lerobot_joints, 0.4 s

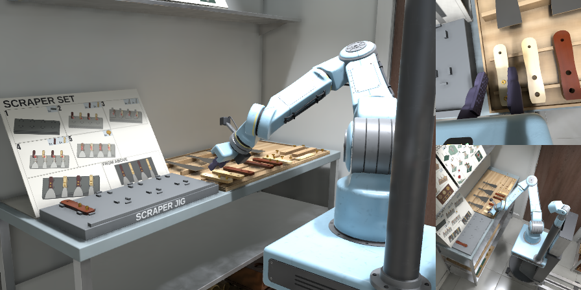R joints 67 65 74 137 60 -62 113, 532 -80 59, 71 1 -71, 1 -100 -1, 32. Torso joints 523. Base. Camera -248 843 363, 64 -74 -20, -76 -65 0
{"j1.pos": 66.6, "j2.pos": 65.2, "j3.pos": 74.1, "j4.pos": 137.3, "j5.pos": 59.9, "j6.pos": -61.8, "j7.pos": 112.8, "grip.pos": 44, "t1.pos": 522.9, "forward.pos": 0.0, "left.pos": 0.0, "turn_left.pos": 0.0}

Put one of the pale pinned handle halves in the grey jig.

{"j1.pos": 65.2, "j2.pos": 69.0, "j3.pos": 71.1, "j4.pos": 136.9, "j5.pos": 56.0, "j6.pos": -64.2, "j7.pos": 114.5, "grip.pos": 44, "t1.pos": 523.0, "forward.pos": 0.0, "left.pos": 0.0, "turn_left.pos": 0.0}
